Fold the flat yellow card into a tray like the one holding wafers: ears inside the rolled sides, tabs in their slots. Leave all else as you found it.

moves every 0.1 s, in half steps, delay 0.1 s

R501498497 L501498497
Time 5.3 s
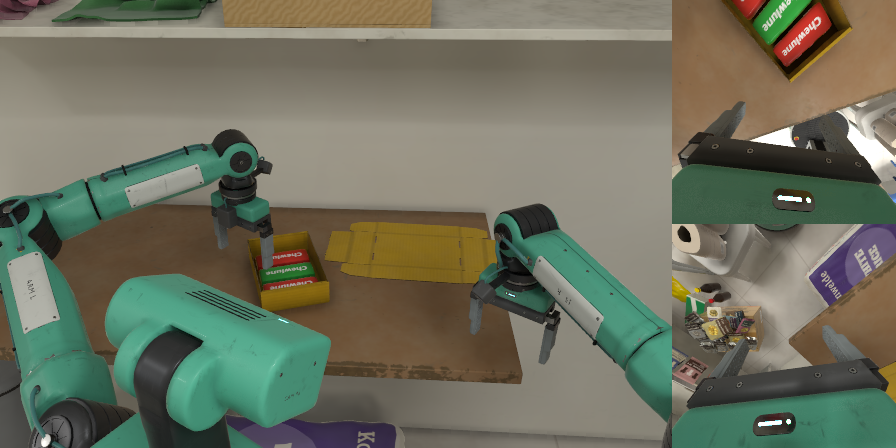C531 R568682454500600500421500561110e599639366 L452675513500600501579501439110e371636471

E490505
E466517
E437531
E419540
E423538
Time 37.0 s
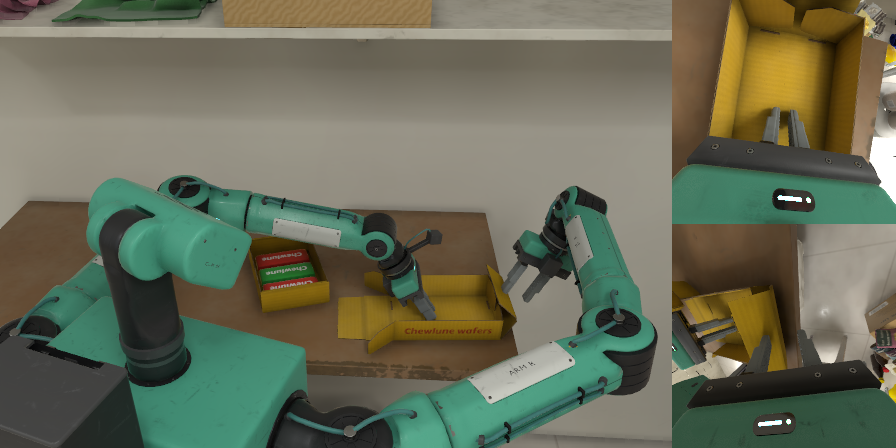C531 R587701513456590501590544499039e594655420 L545711512551586499497500400013e425651517

hold
hold
R477500501500500503500
R459500500499500508500
R453502500500500510500
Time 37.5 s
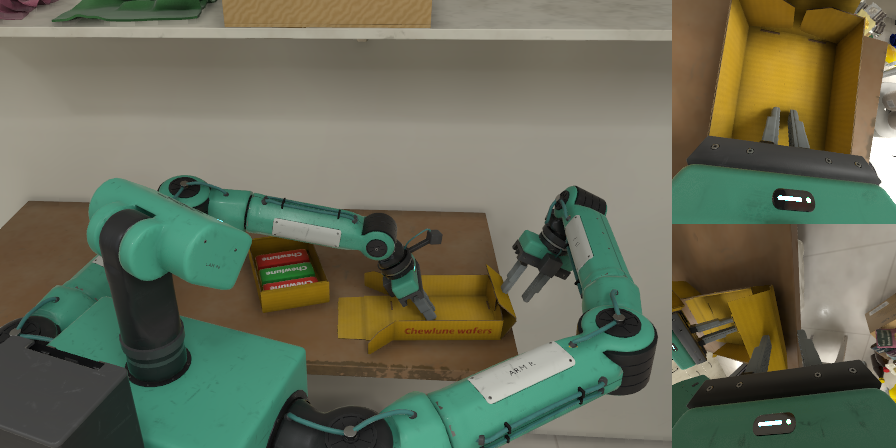C531 R583701513454589500589546499039e594656420 L545711512551586499497500400013e425651517

R459506500499500508500
R467506501499500506500
R476504502501500502489
R485506504511500488500
R494512508522500477500
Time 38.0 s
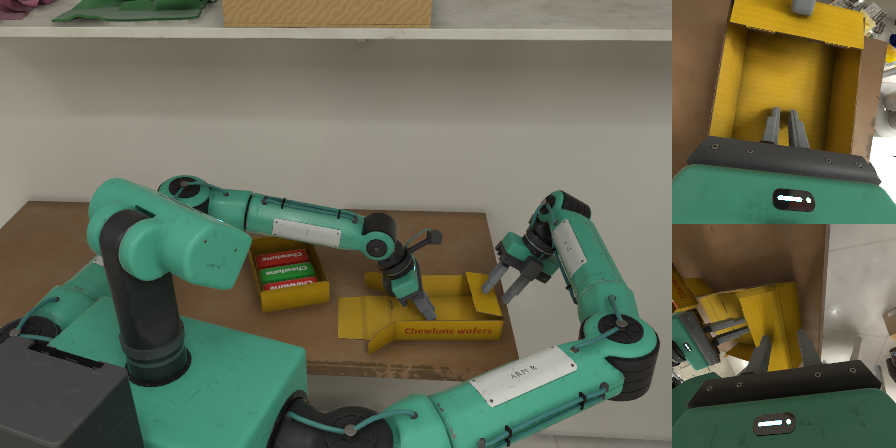C531 R575702513451587502587549500028e595657418 L545711512551586499497500400013e425651517

R499516511527502473500
R501516514528504471496
R504514517528506471500
R502514519530508473496
R502516519531510475500
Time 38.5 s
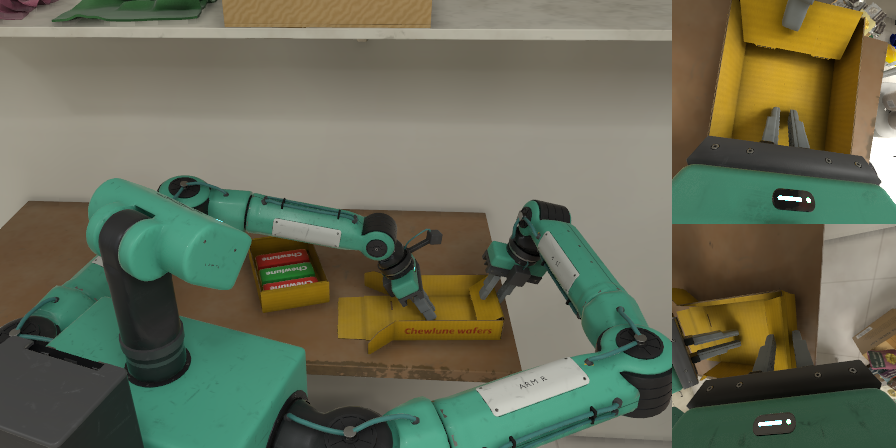C531 R576705516474593525597525506021e598656409 L545711512551586499497500400013e425651517

R501518517531510475497
R501518517529510476500e507500474
R501514517529510479497e505500481
R501512520533510483500
R498512517534506490500
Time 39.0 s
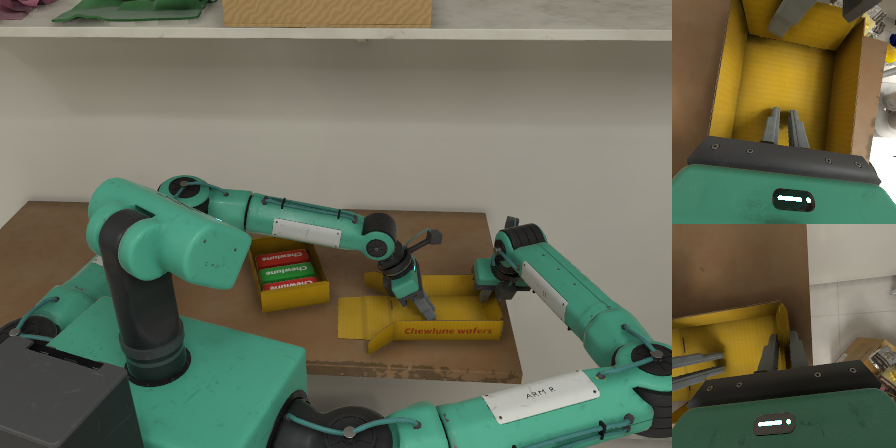C531 R576709521498584554600502500016e600657401 L545711512551586499497500400013e425651517

R499508511523504497500
hold
hold
R498500501
hold
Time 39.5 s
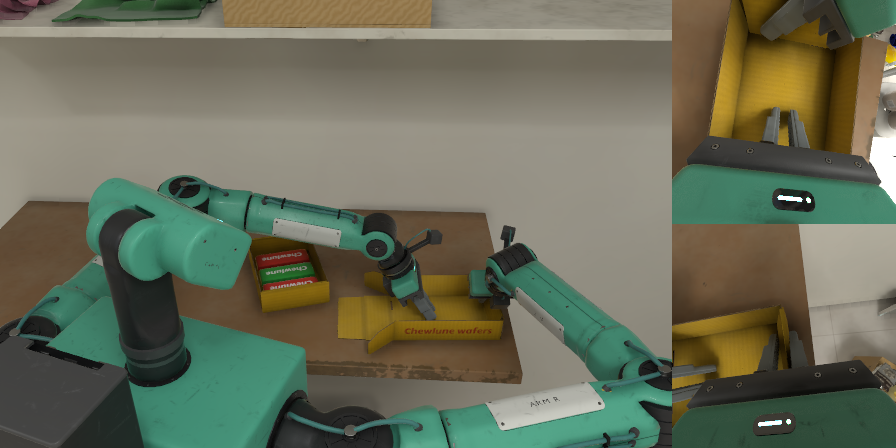C531 R576710522501578562600500499016e601659399 L545711512551586499497500400013e425651517

R504500502503498500500
R507500502506498501497
R507500502504500499500
hold
hold
R503500500502500499494
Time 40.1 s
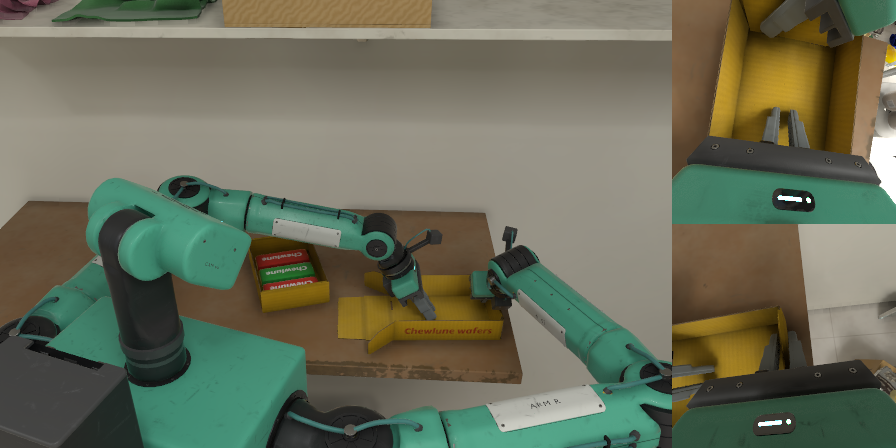C531 R577710523500577564600500499013e601660398 L545711512551586499497500400013e425651517

hold
hold
R500508503506500501500
R500516503511500501500 L499518496
R500524503516500500500 L494482487
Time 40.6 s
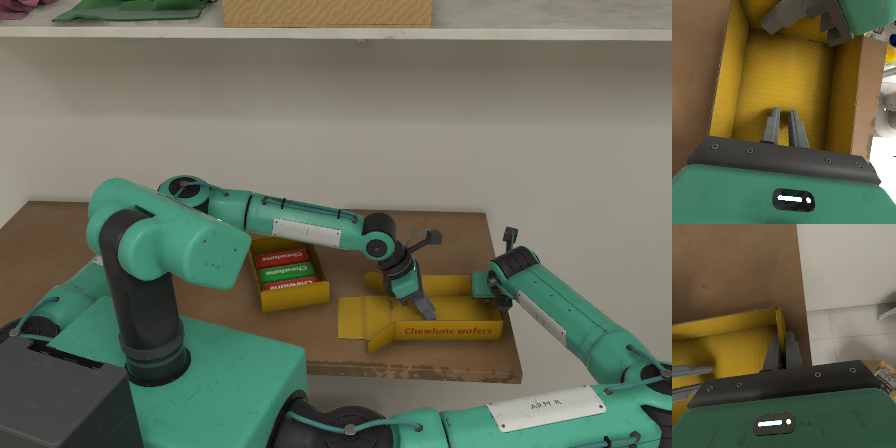C531 R577710523501575566600500499006e601661397 L545711512551586499497500400013e425651517

R498532504518500500500 L488446476
R498532501516500500500 L490442482e492462496
Le500482497
R501534502 L500498500
hold
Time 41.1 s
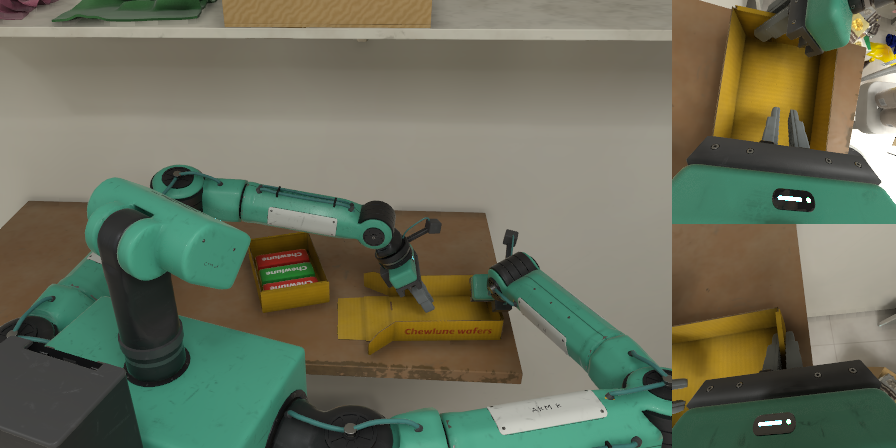C531 R577710523501573569600499499006e601661396 L544704509550587498497500400013e424645517

hold
hold
L501500502
hold
L501502502
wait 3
L490468469498486504486
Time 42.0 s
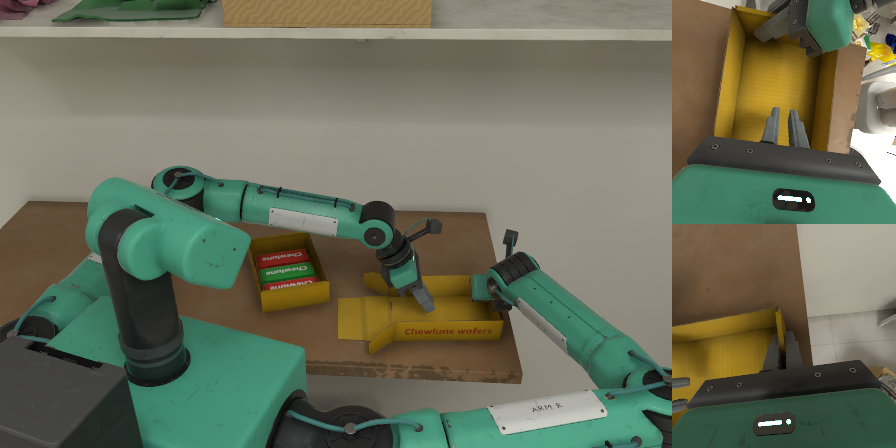C531 R577710523501573569600499500006e601661396 L544704509550586498497500400013e424645517

L479442437494474508500
R501534502 L469448409492468509500e501422476
L458484405490468510500e501434476
L439522420490468510500
L423550447490468510500
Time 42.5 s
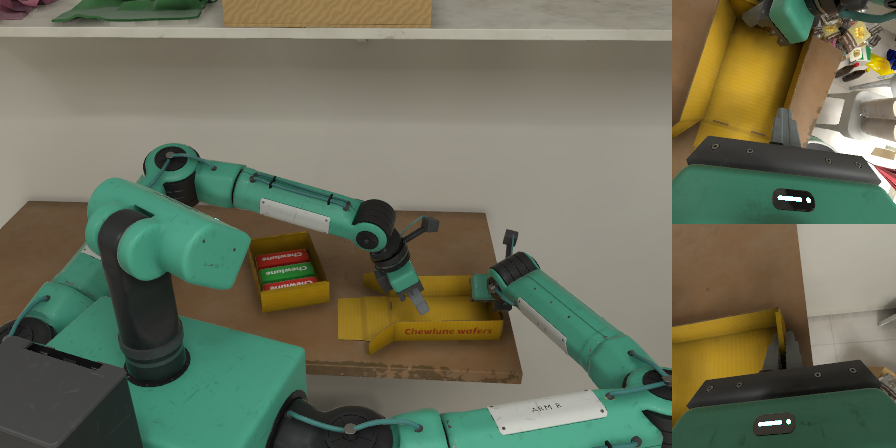C531 R577710523501573569600499500006e601661396 L536696490544590505521495402000e423629512

L409558484490468510500
L407552517490468510500e452494517
L430534553490466510500
L467518579490468510500
L518508584492468512500
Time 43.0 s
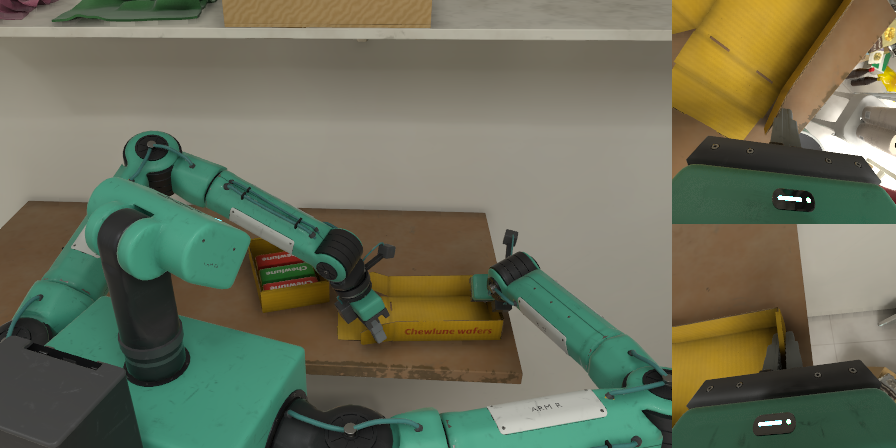C531 R577710523501573569600499500006e601661396 L516708495533594510552490415000e413628516

L560502567493468511500e559520487
L581500529493468511500e584514472
L577498496492466509500e589508463
L557500471492466509500
L533492465494468508500
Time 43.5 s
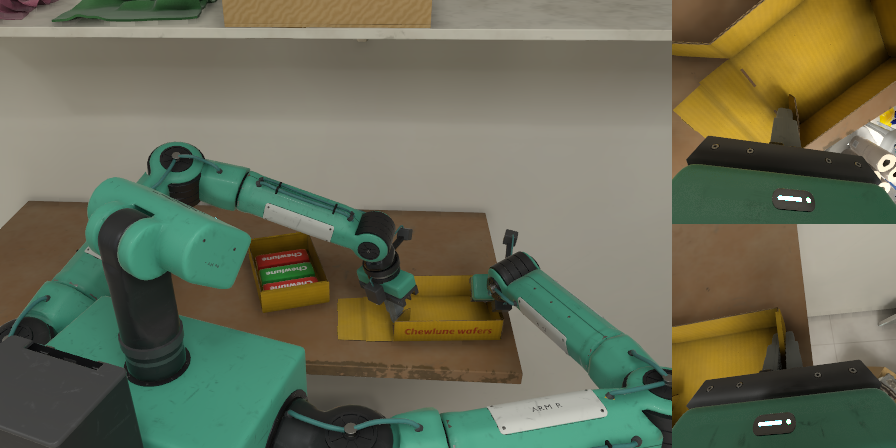C531 R577710523501573569600499500006e601661396 L531708502522597510574490433000e432632509

L514454476494468508500
L500420500492468509500
L495434548492468509500e504482489
L497470591492468509500e509508498
L501494614492468509500e517528502
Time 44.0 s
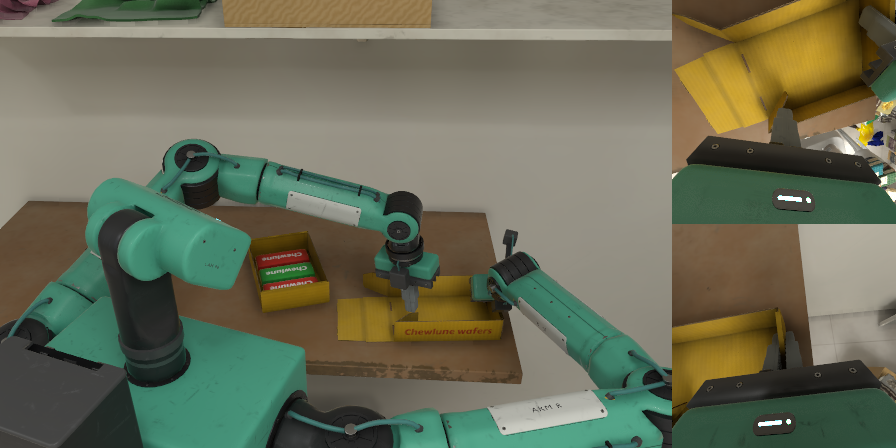C531 R577710523500573569600500500006e601661396 L533696504511599509591493458000e436628505

L502498615492468509500e526538500
L498500613492468509500e535544495
L494506609493468511500e541548487
L477532589495468509500
L460556559494470508500
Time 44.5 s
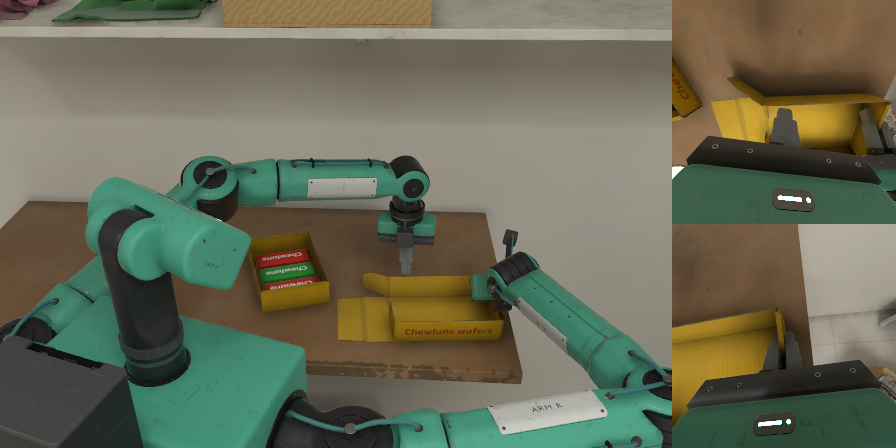C531 R577710523500573569600500500006e601661396 L533696533501600502599500487000e444639504

L434560524497480505500
L419546489
L432526450e420468535
L463514421e453466513
L518504415e511482488
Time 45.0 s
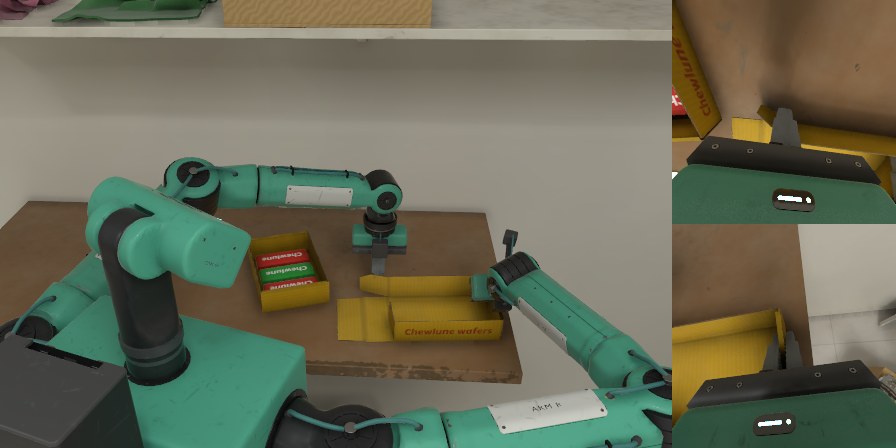C531 R577710523500573569600499500006e601661395 L517708532498600501600502498000e428636513

L559500430e557502471
L579500463e576522463
L575502500e576536463
L554502528e560538472
L533494537e543526477
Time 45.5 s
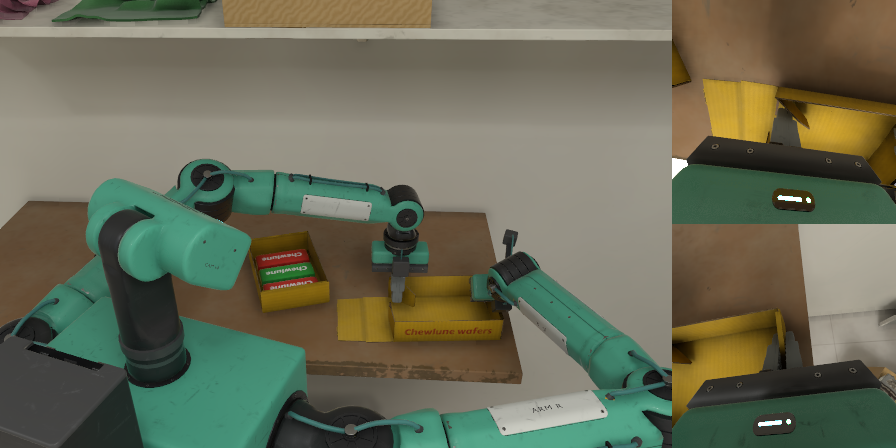C531 R576710523500573569600500500006e601661396 L532708523497600500600503498000e444641505

L514456527
L494420505
L453430487
L414470468e407440541
L394502460e391448544
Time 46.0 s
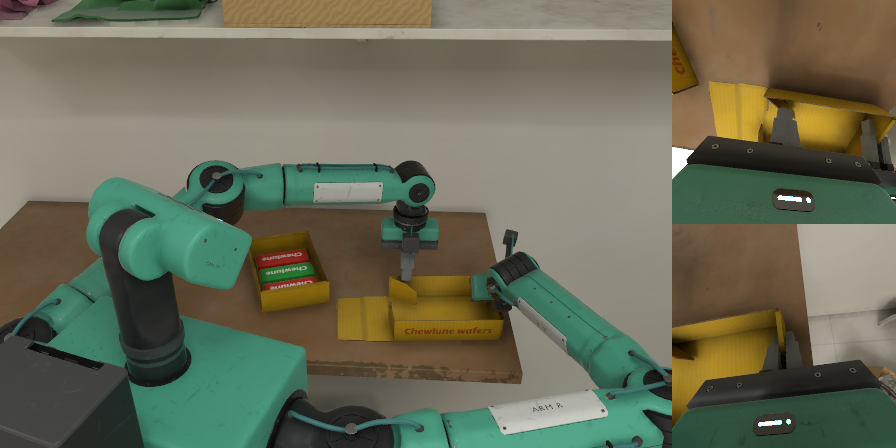C531 R577710523501573569600499500006e601661396 L528696523497600501600503498000e435632507

L393518461e397464538
L393534464e402478535
L396544469e411490530
L409554474e425502526
L425558482e444510520
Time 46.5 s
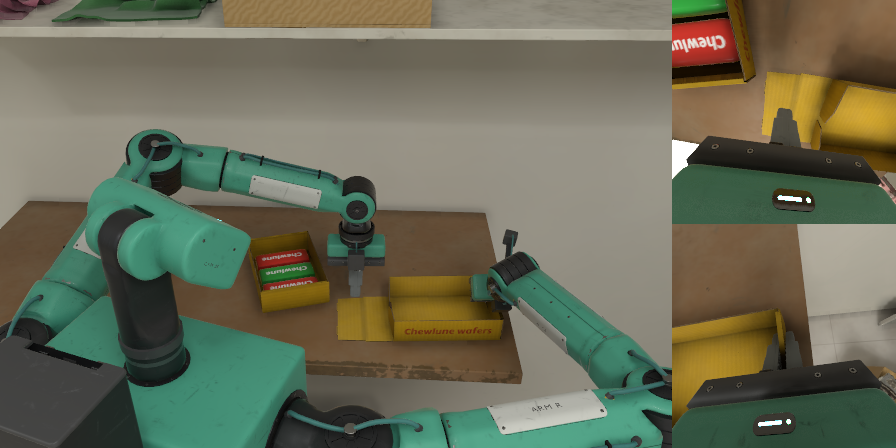C531 R577710523501573569600499500006e601661396 L501703515498600501600502498000e411626515

L454554489e469516515
L481544495498500501500e492520509
L496526498e504514505
hold
hold
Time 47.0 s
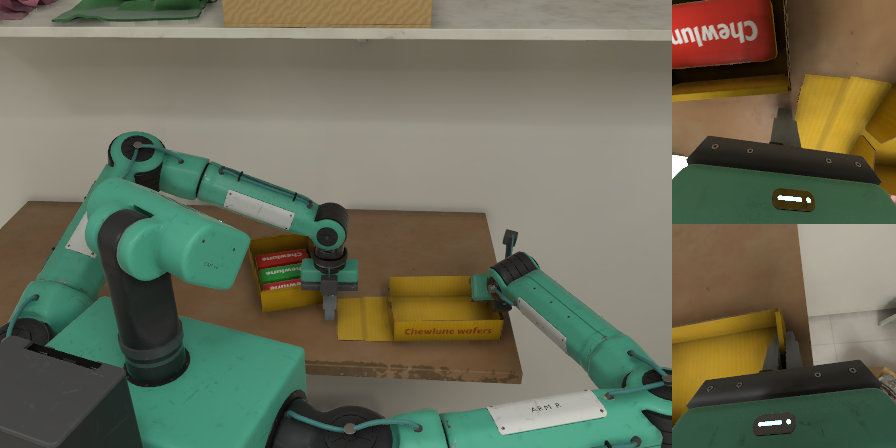C531 R577710523501573569600499500006e601661396 L493713513498600501600502498000e407628517

hold
L505504496
L509504492498498501500
L514504491
L515504493
L515504496
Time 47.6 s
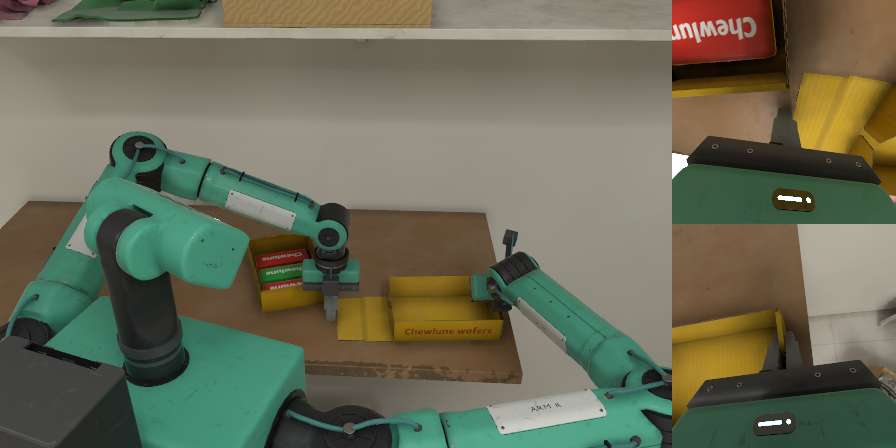C531 R577710523500573569600499500006e601661396 L494713512497600501600503500000e408628517

L513502497
L510498500
R503534503514502501500 L507492499
L499494498
L493498498
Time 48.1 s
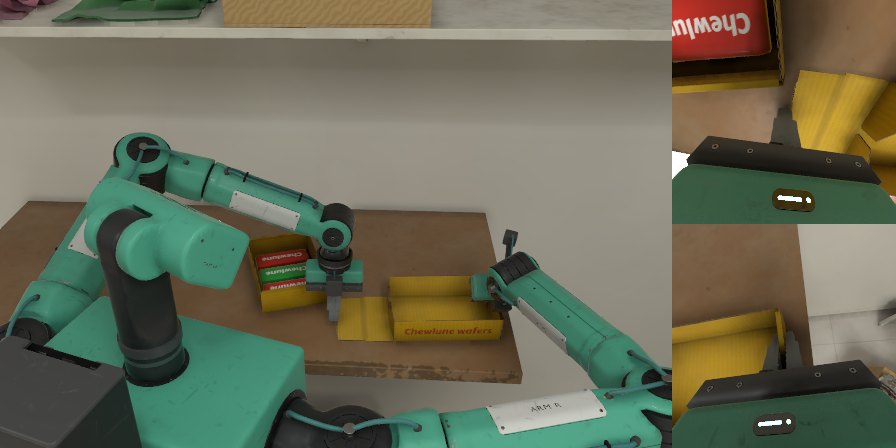C531 R577710523500573569600500500006e601661396 L495712512497600500600503499000e409628517

L493504498
L498506501
L506506501
L510502500
L513502500
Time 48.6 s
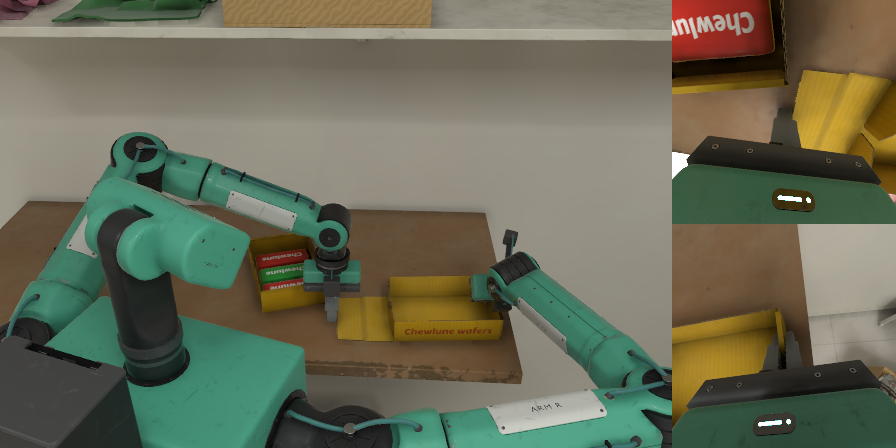C531 R577710523500573569600500500006e601661396 L495713511497600500600503499000e409629517

L511502501
L511496501499500496500
L511490501500500490500
L511484501499500480500
L516478500499500470500e452494508
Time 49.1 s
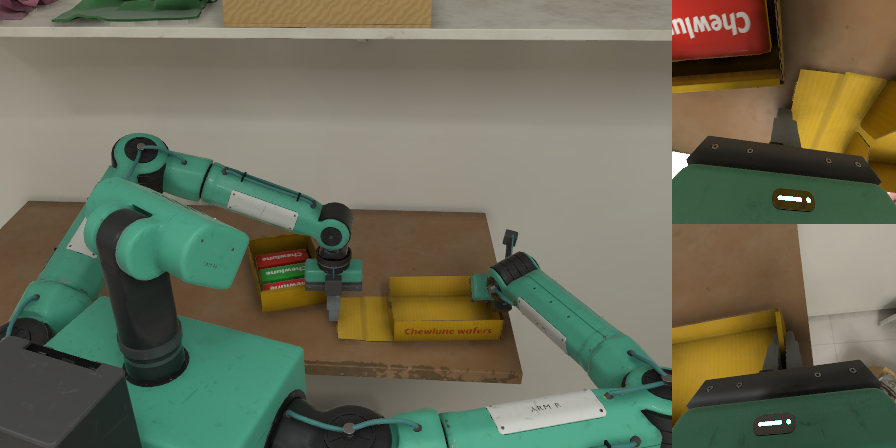C531 R577710523500573569600500500006e601661396 L495712512501600500600499499000e406629518

L518474500500500466500e447496508
L526472500500500466500e454502507
L536482499500500472500
L546492499499502477500
L546506499500502484500
